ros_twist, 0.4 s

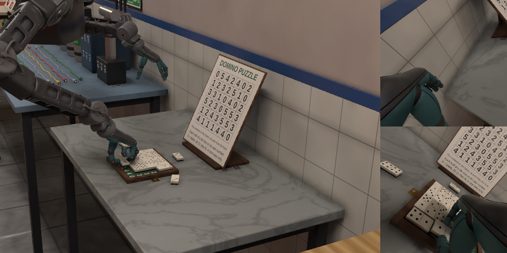R 282 -290 21, 0 -2 -100, 86 51 -1, 11, tips 17 28 107, 17 64 109, 6 45 63, -11 43 56. L 295 352 155, 0 0 -100, -100 0 0, 96, tips 15 12 123, 21 -106 124, 4 -106 125, -13 -107 122. Camera 586 -1941 755, -5 94 -34, 100 6 2

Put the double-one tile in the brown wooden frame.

right_twist: {linear: {x: 0.001, y: 0.011, z: -0.010}, angular: {x: 0.24, y: -0.42, z: 0.00}}
right_gripper: {position: 0.000}
right_thumb: {thumb_x: 0.000, thumb_y: 0.000, thumb_z: 0.000}
right_index: {index_x: 0.000, index_y: 0.000, index_z: 0.000}
right_middle: {middle_x: 0.000, middle_y: 0.000, middle_z: 0.000}
right_ring: {ring_x: 0.000, ring_y: 0.000, ring_z: 0.000}
left_twist: {linear: {x: 0.001, y: -0.001, z: 0.000}, angular: {x: 0.00, y: 0.00, z: 0.00}}
left_gripper: {position: 0.096}
left_thumb: {thumb_x: 0.000, thumb_y: 0.000, thumb_z: 0.000}
left_index: {index_x: 0.000, index_y: 0.000, index_z: 0.000}
left_middle: {middle_x: 0.000, middle_y: 0.000, middle_z: 0.000}
left_ring: {ring_x: 0.000, ring_y: 0.000, ring_z: 0.000}
